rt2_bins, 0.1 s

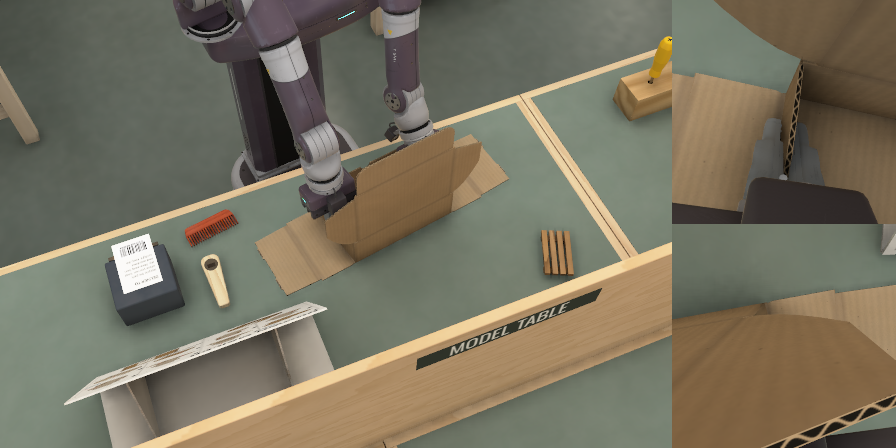R 524 -152 99, 21 1 -98, 5 -100 0, 0. L 508 93 26, 61 5 -79, 9 -100 0, 7. Base. Camera 1253 -465 1380, -49 21 -85, 46 89 -4

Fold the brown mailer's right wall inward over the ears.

0 128 107 123 125 116 128 255 128 128 128 128 128 128 255 128 128 128
